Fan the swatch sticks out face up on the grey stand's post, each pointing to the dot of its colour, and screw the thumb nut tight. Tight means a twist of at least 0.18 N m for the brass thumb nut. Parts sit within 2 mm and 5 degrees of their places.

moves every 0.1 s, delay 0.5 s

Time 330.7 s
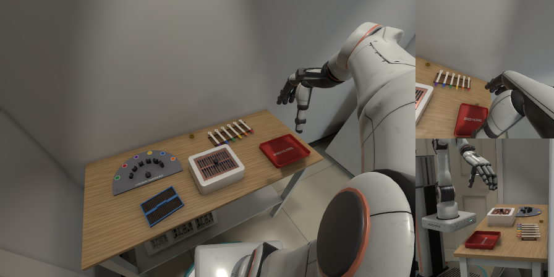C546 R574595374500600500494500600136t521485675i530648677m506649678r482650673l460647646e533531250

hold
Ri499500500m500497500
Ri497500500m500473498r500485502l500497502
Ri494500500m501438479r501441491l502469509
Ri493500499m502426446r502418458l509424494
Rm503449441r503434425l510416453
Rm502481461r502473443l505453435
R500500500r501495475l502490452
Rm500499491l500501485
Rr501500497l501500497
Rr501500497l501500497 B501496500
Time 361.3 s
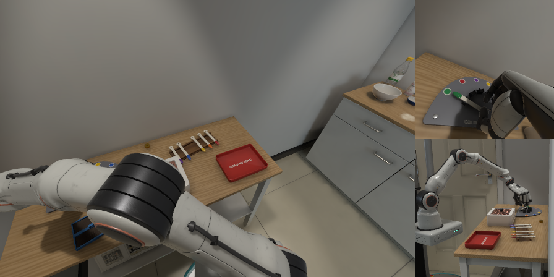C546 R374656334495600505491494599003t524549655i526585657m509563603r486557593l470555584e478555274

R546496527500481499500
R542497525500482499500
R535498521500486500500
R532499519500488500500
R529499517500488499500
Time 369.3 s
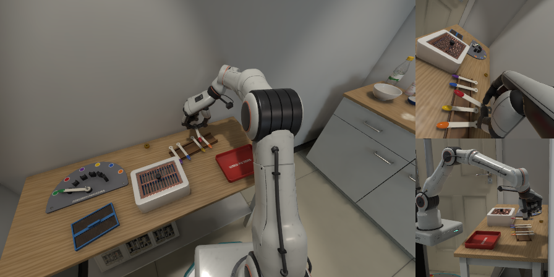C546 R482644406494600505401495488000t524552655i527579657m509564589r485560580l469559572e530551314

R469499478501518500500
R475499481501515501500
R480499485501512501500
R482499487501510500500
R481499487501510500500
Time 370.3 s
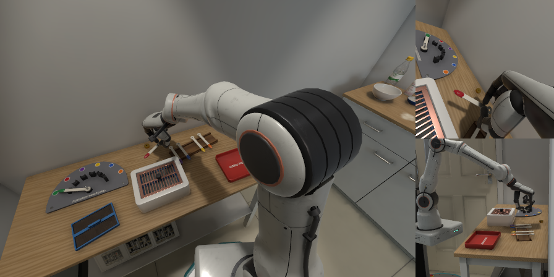C546 R444643380500600508421495560000t524552655i527579657m509564589r485560580l469559572e524534280

R484499489501510500500
R481499487501512500500
R478498485500513500500t503510495i501493496
R475499484500515500500
R472499482500517500500
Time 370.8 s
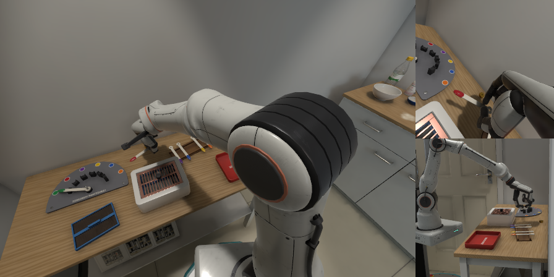C546 R435643374501600508433495574000t524552655i527579657m509564589r485560580l469559572e521534277

R464499477501521500500
R457499473501525500500
R453500471500526500500
R454500471499526499500
R455501471499525499500
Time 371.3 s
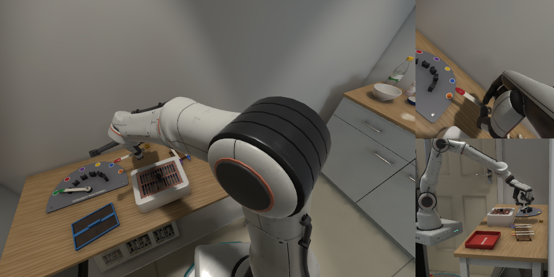C546 R423643366503600508452495588000t525552655i526579657m509564589r485560580l469559572e515535276

R458503472500524499500
R464505475499521500500
R470507480499517500500
R473507482499516500500t500509495
R474513483498514500500
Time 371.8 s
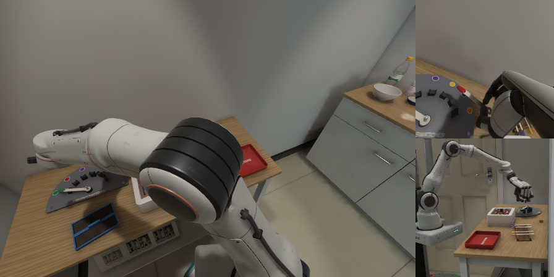C546 R401642352506600506496494600000t526552655i526579657m509564589r485560580l469559572e493544277

R477518485498512500500
R486521490499508500500
R494521494499503500500
R500513499
R501505500499500500500
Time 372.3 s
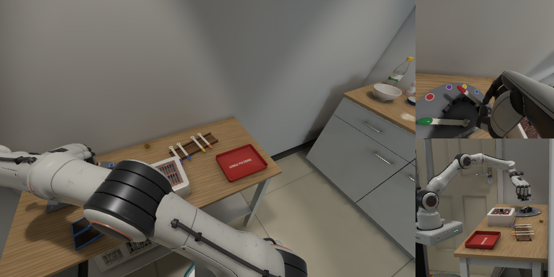C546 R381645340508600505535493594000t526552655i526579657m509564589r485560580l469559572e469566277

hold
hold
hold
hold
R502499500
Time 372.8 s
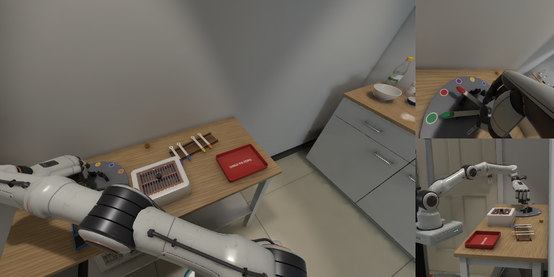C546 R375654335509600503546493588000t526552654i526579657m509564589r485560580l469559572e459583277

R502499501
hold
hold
hold
R501499499500499500500
R501499500501497501500
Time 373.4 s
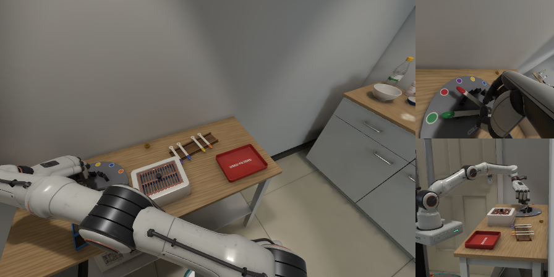C546 R375654335509600502546494588000t526552654i526579657m509564589r485560580l469559572e459583277

R501499500501495503500
R501499500501494503500
R501499500502494503500
R501500500502494503500
R501500500501495503500
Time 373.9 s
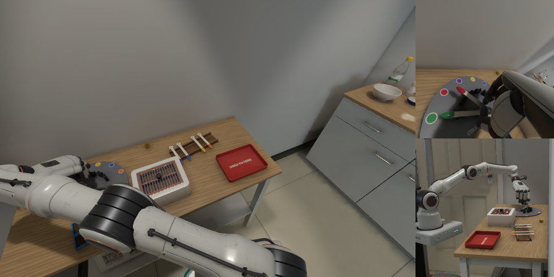C546 R375655336509600502545494589000t526552654i526579657m509564589r485560580l469559572e459583277

R501502500
R501503500
R501505500
R501505500
R501504499
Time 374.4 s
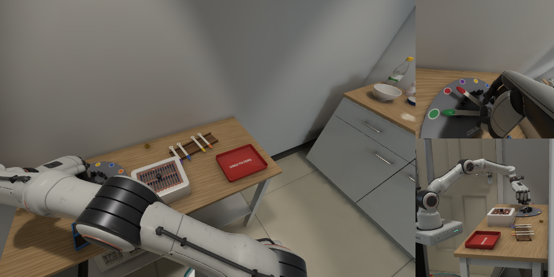C546 R374655336503600506535494593000t526552654i526579657m509564589r485560580l469559572e464573276

R501503499
R501502500
hold
Rt499509496
R501500500
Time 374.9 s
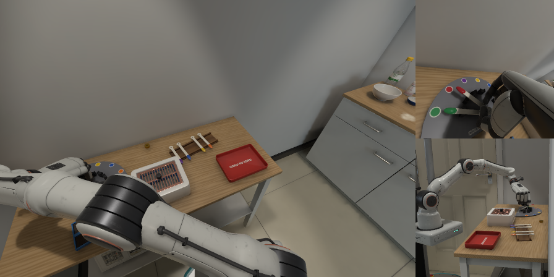C546 R374658336502600506534494594000t526552654i526579657m509564589r485560580l469559572e465572276

hold
R502501499
R502501499
R502503499
R502504500
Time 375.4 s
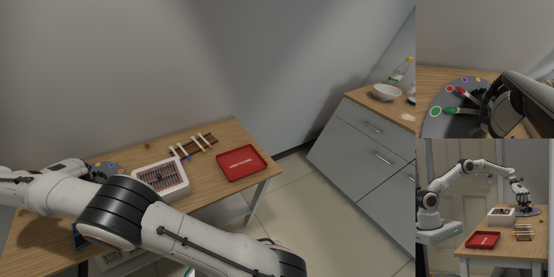C546 R374659336502600506534494594000t525552655i526579657m509564589r485560580l469559572e464572276

R501504500
R501504500
R501503500
R501501500
hold
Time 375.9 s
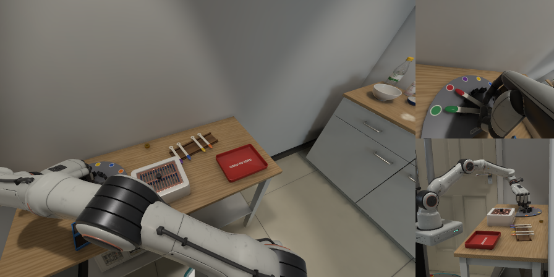C546 R374660336502600506534494594000t525552655i526579657m509564589r485560580l469559572e464572276

hold
Rt500506497i501495497
Rt500501499i500499499
Rt500499500i500501500
Rt500498500i500502500
Rt500497500i500503500
Rt500497500i499504500m500499502r500499502l500499502
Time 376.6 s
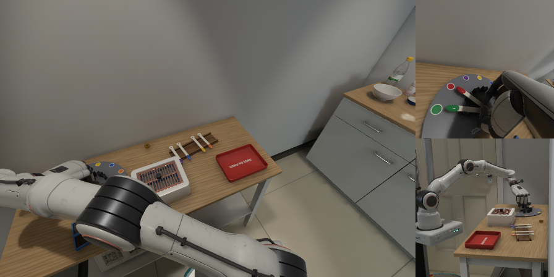C546 R374662336502600506535494594000t525552655i526579657m509564589r485560580l469559572e464573276

hold
hold
Rm500500501
hold
R501498499
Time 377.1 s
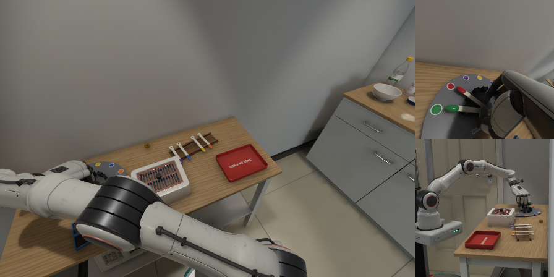C546 R374662336502600506534494594001t525550654i526582657m509564589r485560580l469559572e464573276

hold
R501496500t500501500m500499505r500499503l501500502
R502491500m500500508r500500505l502496504
R505485502m500500509r500499504l502497505
R513482508500501500500m500500503r500500503l500499503
R523483514500503500500m499500503r500500503l500500503
R532486520500507500500m499500503r500500503
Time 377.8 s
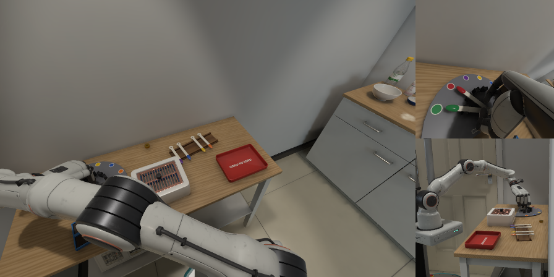C546 R374662336502600506534494594004t524548654i525584657m509563592r486559582l468558574e464573276

R538490524500510500500r500500503l501499503
R543494528500511499500i500499500m500500503r500500503l501500503
R544496528500512499500r500500503
R544498528500512499500r500499502l500501502
R543499527500512499500
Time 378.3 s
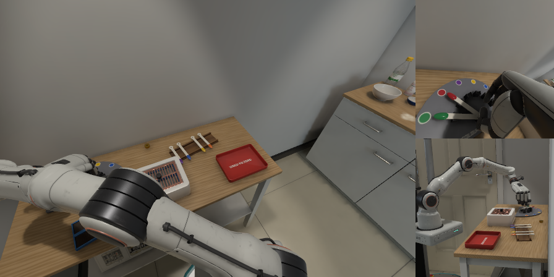C546 R379655340502600506536494593003t525549654i525585657m509562601r486559588l469555580e468567277

R544499528500512499500r500499501
R544499528500512499500l501500500
R545499528500512500500
R543500527500512500500
R543500528500512499500
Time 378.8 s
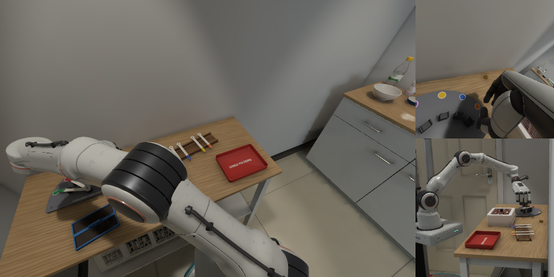C546 R401652354503600505554494584003t525549654i525585657m509562605r486558593l470555584e478558283

R543501528500512499500
R542501527500511499500
R540502525501510499500
R534504521501508499500
R527506516500505499500
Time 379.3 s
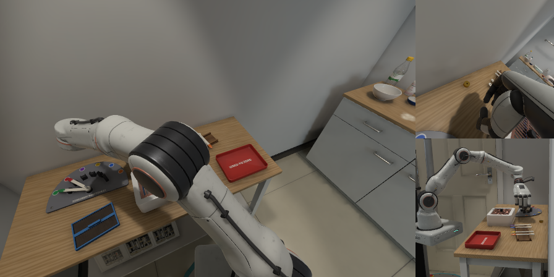C546 R425652370503600504572495569003t525549654i525584657m509562605r486557594l470555585e486554289

R517509510
R509510505501501500500
R504506501
hold
hold
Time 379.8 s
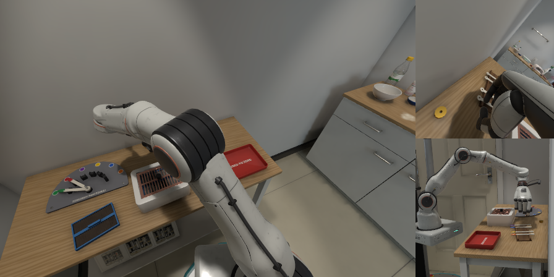C546 R446653384504600503584495554003t525549654i525584657m509562605r486557594l470555585e492553297

hold
hold
R507508498500500499500
R512516498
R511515499
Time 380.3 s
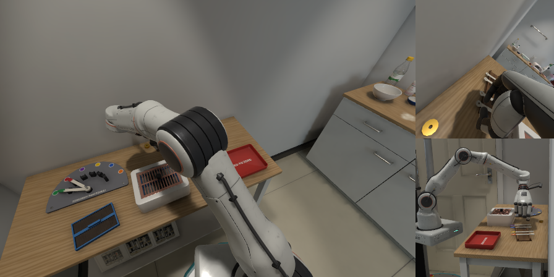C546 R451657388504600503585495552003t525549654i525584657m509562605r486557594l470555585e493554299

R507507498
R505503498
R503502499
hold
hold
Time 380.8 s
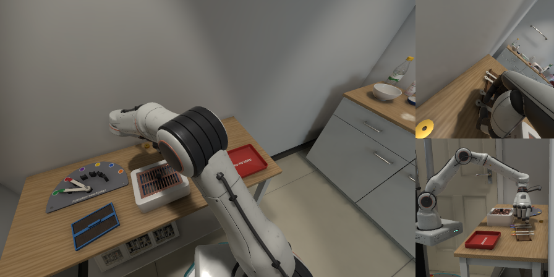C546 R454662387505600503585494552003t525549654i525584657m509562605r486557594l470555585e493554299

Rt500502500i500497499
Rt500504501i501495500
R501500499t500504500i501495500
Rt500504500i500495500
Rt500499500i500498500
Rt500502499i500497498m500500499r500500499l500500499
Rt501505497i501494496m500500496r500500496l500500496
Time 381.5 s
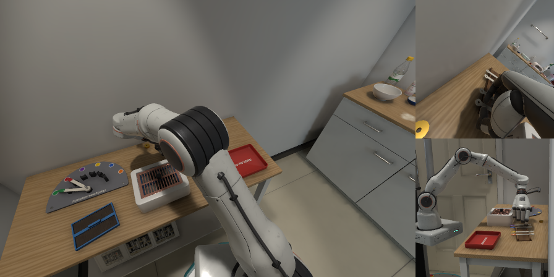C546 R456664387505600503585494552002t524550654i525584657m509562605r486557594l470555585e494554299

Rt501508496i501491495m500500495r500500496l501500496
Rm500500495r500500496l501501496
Rt501509496m500500496r500500496l501501496
Rm500500496r500501496
Rm500500496r500501496l500501497
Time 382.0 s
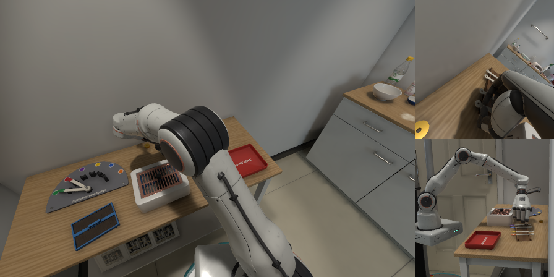C546 R456664387505600503585494552000t524552655i526580657m509562604r486557593l470555584e494554299

Rm500500496r500501496l500501497
R501498499m500500496r500501496l500501497
R501492499m500500496r499501497l500501497
R501484499500499500500
R500474499500495500500m500502498r499502498l500501498
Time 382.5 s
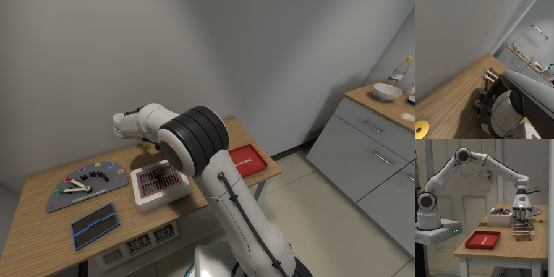C546 R456664387505600503585494552000t524552654i526580657m509562596r486558586l470557577e494554300

R499467498500489500500
R495465495500481500500
R490467492500474500500
R484472488500471500500
R480476485500470500500
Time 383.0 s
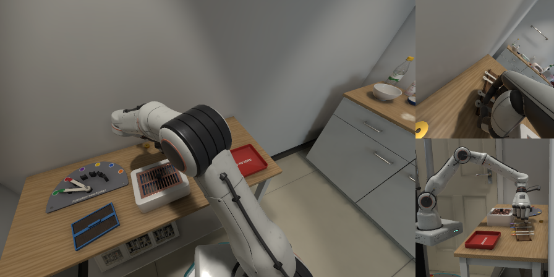C546 R456659387505600503584494553000t524552655i526580657m509562590r486559581l469559573e495553298

R476481484500470500500
R474485483501471501500
R473490482500471501500
R472493481500470501500
R471495481500470501500
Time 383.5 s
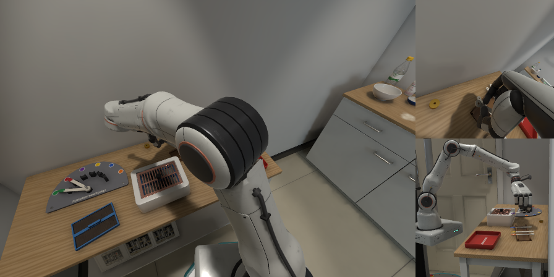C546 R450643383504600504553495584000t524552655i526580657m509564589r485560580l469559572e505542287

R471497481500470502500
R471498481499470502500
R472499482499471502500
R473499483499472502500
R475500484499474502500
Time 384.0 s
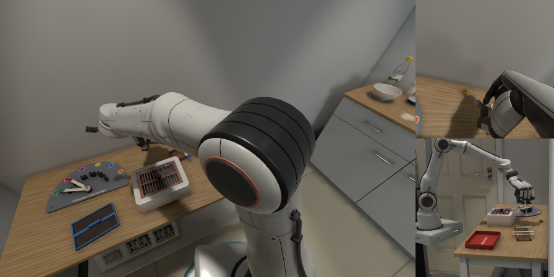C546 R434637374502600506499494600000t524552655i526580657m509564589r485560580l469559572e513536277

R478499486499477502500
R479499487499478502500
R480499487499479502500
R480500487499479502500
R480499488499480501500
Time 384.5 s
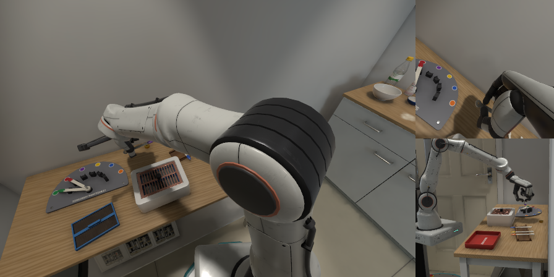C546 R419637364499600505447495585000t524552655i526579657m509564589r485560580l469559572e516534275

R480499488498480501500
R478499486498478502500
R476500485498476502500
R474501484498474502500
R472502483498472501500
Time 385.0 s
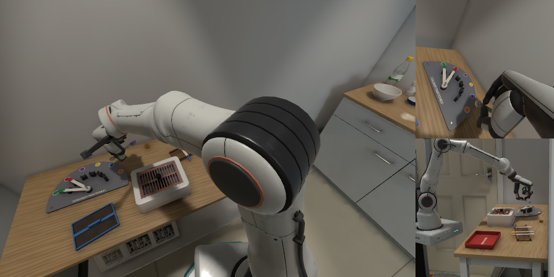C546 R407636357497600505417495556000t524552655i526579657m509564589r485560580l469559572e514535277

R471503482498471501500
R471506482498470502500
R471510482498470502500
R473514483498471501500
R477519485498472500500
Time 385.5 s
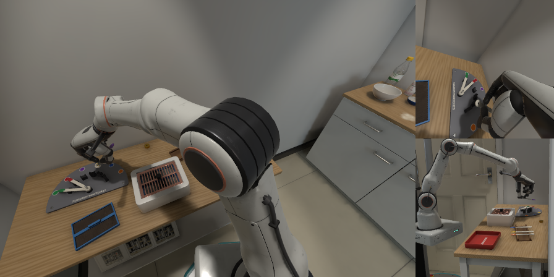C546 R394637349496600503401496514000t524552655i526579657m509564589r485560580l469559572e507540283

R485526490498477500500
R491528494498483501500
R497523497499492501500
R500515499
R501507499499500500500
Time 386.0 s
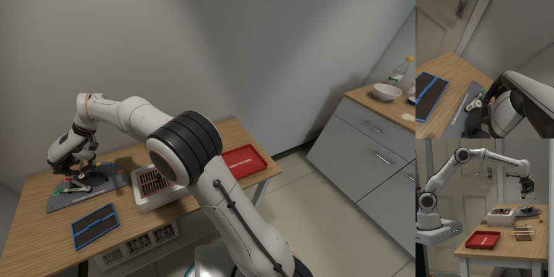C546 R378642339496600500409496459000t524552655i526580657m509564589r485560580l469559572e491553295

hold
hold
hold
hold
hold
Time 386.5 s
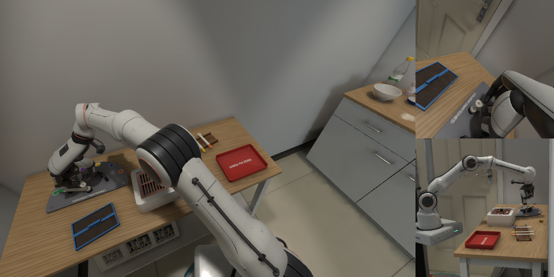C546 R375654337496600498420495441000t524552655i526580657m509564589r485560580l469559572e482566301

hold
R501498498
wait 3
R500499500500501501500
R500501501501502501500
R501502502502503501500
R501501502501504501500
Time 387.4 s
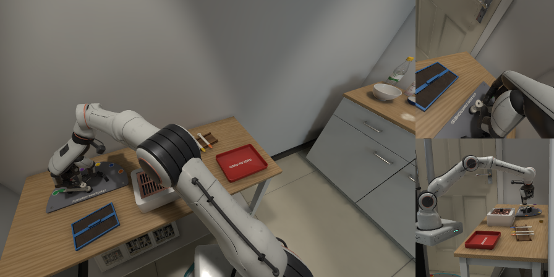C546 R375654337496600497420495441000t524552655i526580657m509564589r485560580l469559572e481566301

R501502502501503501500
R501503501
R501504499
R501505499
R501505499
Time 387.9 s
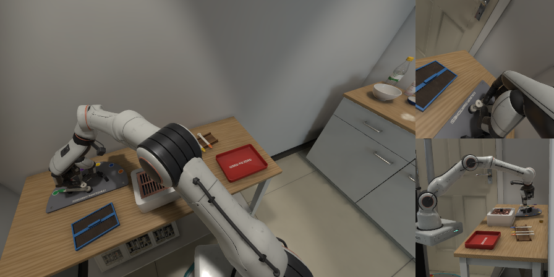C546 R375655337495600499418495444000t524552655i526580657m509564589r485560580l469559572e482565301

R500504499
R500502499
R501501500
hold
R501499500
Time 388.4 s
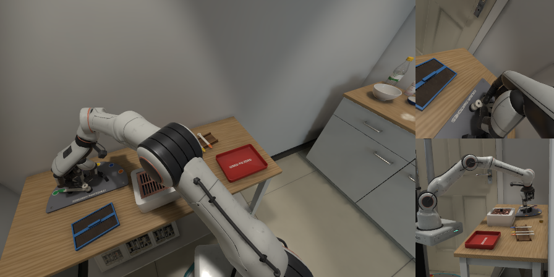C546 R375658338494600499417495445000t524552655i526580657m509564589r485560580l469559572e482565301

R500500500
R501500499
R502500498
R501501499
R500504499
